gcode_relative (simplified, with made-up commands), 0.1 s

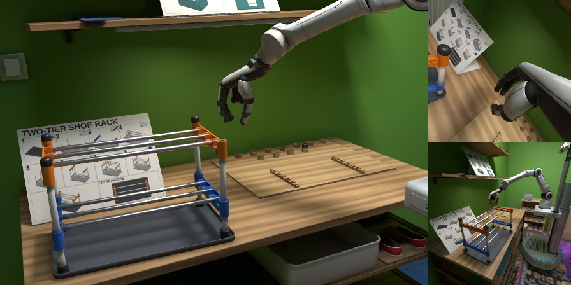R 683 420 254, 6 3 -100, 89 46 7, 37, tips 21 38 177, 34 95 178, 9 96 178, -14 57 94, -30 56 85. Base. Camera -603 1044 602, 88 -37 -29, -40 -92 -4

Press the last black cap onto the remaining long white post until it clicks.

G91 G1 X10.2 Y-20.2 Z-7.4 A0.3 B0.3 C-0.6 S36.5
